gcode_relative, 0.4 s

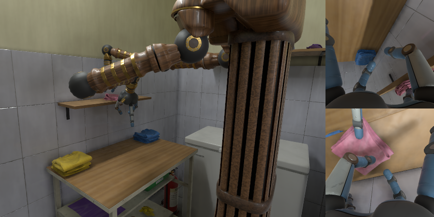R 891 -28 472, 0 0 -100, 88 47 0, 36, tips 0 -28 179, 144 0 160, 0 28 179, -146 0 157. L 697 -10 334, 47 -22 -85, 42 91 0, 40, tips 0 29 179, 145 0 159, 0 -30 179, -146 -1 157. Base. Camera -251 897 592, 56 -81 -17, -82 -58 3

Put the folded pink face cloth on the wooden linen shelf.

T1 G91 G1 X0.5 Y0.0 Z-3.0 A0.0 B0.0 C0.0 S36.6
T2 M100 (ring) 1.3 0.8 1.1
